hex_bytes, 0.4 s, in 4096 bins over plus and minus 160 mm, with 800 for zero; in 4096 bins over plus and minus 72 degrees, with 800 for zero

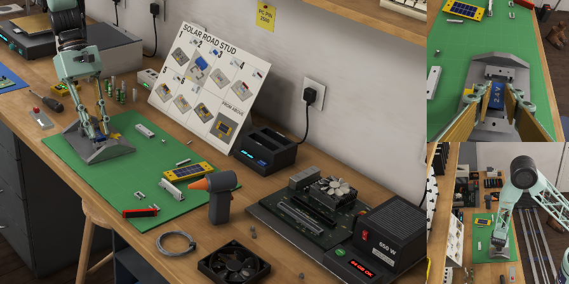R -299 920 1545, 32 83 -47, -83 0 -56, 28. Base. Camera 977, 3 52 85, 100 -5 0

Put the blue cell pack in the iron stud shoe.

7CF80084D8087FD806FFF800800800
